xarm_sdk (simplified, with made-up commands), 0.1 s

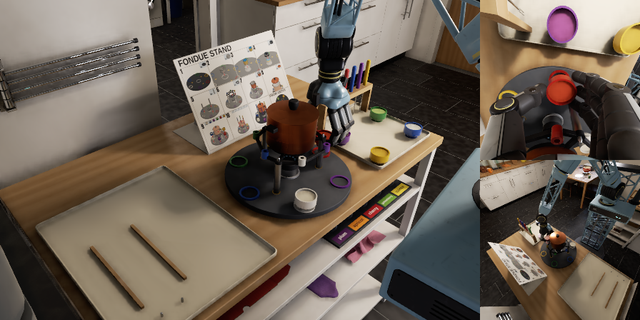R 590 -316 84, -3 -1 -100, -100 2 3, 51, tips 0 -36 175, 30 29 177, 0 38 178, -30 29 177. Camera 71 637 727, 55 -61 -57, -74 -67 0
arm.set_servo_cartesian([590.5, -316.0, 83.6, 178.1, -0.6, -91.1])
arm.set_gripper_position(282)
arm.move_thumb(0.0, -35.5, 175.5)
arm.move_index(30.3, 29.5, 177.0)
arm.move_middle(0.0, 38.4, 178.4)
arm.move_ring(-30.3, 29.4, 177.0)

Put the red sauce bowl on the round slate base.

arm.set_servo_cartesian([592.9, -313.9, 63.9, 178.2, -1.2, -91.1])
arm.set_gripper_position(201)
arm.move_thumb(0.0, -29.6, 174.5)
arm.move_index(30.3, 29.2, 177.0)
arm.move_middle(0.0, 28.9, 176.5)
arm.move_ring(-30.3, 29.2, 177.0)
